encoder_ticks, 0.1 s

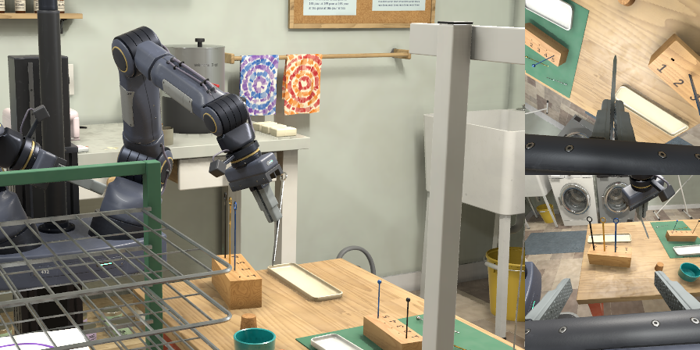R joints -3 18 -1 106 50 62 64, 435 -42 270, 5 89 -46, 100 -2 6, 110. L joints -44 45 -63 83 -3 54 106, 560 295 201, 20 39 -90, -90 -29 -33, 5. Torso joints 397. Camera 2037 -489 622, -87 45 -20, 46 89 1
2008,2248,2031,3253,2620,2757,2771,110,1548,2556,1330,2997,2019,2658,3254,5,397

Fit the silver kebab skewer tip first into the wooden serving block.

2008,2248,2031,3253,2620,2757,2771,110,1504,2590,1324,2997,1969,2695,3230,0,397
